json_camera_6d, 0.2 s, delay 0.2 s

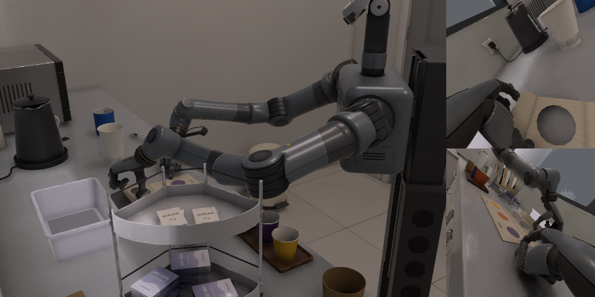R -166 89 1592, -7 100 2, -21 1 -98, 0, tips 36 77 95, 30 111 120, 6 40 64, -13 38 59. L -283 124 1395, -13 90 42, 96 22 -19, 42, tips 15 -7 119, 27 -88 120, 6 -44 75, -13 -40 67. Base. Camera 688, -2 -92 -39
{"right": {"position": [-0.166, 0.089, 1.592], "rotation": [0.976, 0.069, -0.205, -0.206, 0.009, -0.979], "gripper": 0.000, "thumb": [0.036, 0.077, 0.095], "index": [0.030, 0.111, 0.120], "middle": [0.006, 0.040, 0.064], "ring": [-0.013, 0.038, 0.059]}, "left": {"position": [-0.283, 0.124, 1.395], "rotation": [0.260, -0.378, 0.888, 0.957, 0.222, -0.186], "gripper": 0.042, "thumb": [0.015, -0.007, 0.119], "index": [0.027, -0.088, 0.120], "middle": [0.006, -0.044, 0.075], "ring": [-0.013, -0.040, 0.067]}, "base": [0.000, 0.000, 0.000]}

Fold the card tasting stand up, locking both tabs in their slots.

{"right": {"position": [-0.166, 0.098, 1.597], "rotation": [0.976, 0.068, -0.206, -0.209, 0.045, -0.977], "gripper": 0.000, "thumb": [0.036, 0.077, 0.096], "index": [0.028, 0.096, 0.125], "middle": [0.006, 0.041, 0.064], "ring": [-0.013, 0.038, 0.060]}, "left": {"position": [-0.270, 0.127, 1.405], "rotation": [0.271, -0.377, 0.886, 0.929, 0.344, -0.138], "gripper": 0.042, "thumb": [0.018, -0.005, 0.120], "index": [0.027, -0.085, 0.120], "middle": [0.006, -0.044, 0.076], "ring": [-0.013, -0.040, 0.067]}, "base": [0.000, 0.000, 0.000]}
